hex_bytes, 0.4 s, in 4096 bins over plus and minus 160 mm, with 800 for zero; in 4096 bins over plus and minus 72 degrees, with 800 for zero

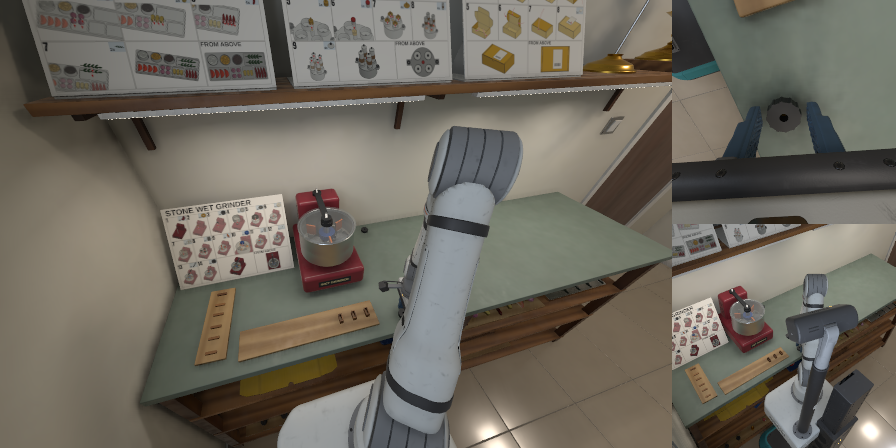R 226 711 410, 0 100 0, -7 0 100, 44. Base. Camera 731, 0 63 78, 100 0 0

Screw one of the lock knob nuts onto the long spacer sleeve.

8018038178018007F9997800800800
